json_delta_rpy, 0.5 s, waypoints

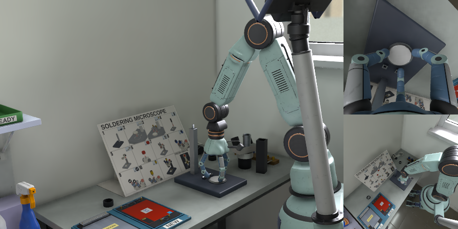R 294 -86 47, 0 0 -100, 40 91 0, 56, tips 0 -37 146, 31 18 146, -31 18 146. Base. Camera -146 1405 673, 37 -90 -24, -93 -37 -4

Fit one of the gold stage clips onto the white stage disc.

{"arm": {"position": {"x": -0.2, "y": 0.1, "z": 16.3}, "thumb": {"thumb_x": 0.0, "thumb_y": 0.0, "thumb_z": 0.1}, "index": {"index_x": 0.7, "index_y": 0.3, "index_z": 0.4}, "middle": {"middle_x": -0.7, "middle_y": 0.5, "middle_z": 0.4}}, "base": {"forward": -0.1, "left": 0.1, "turn_left": 0.0}}
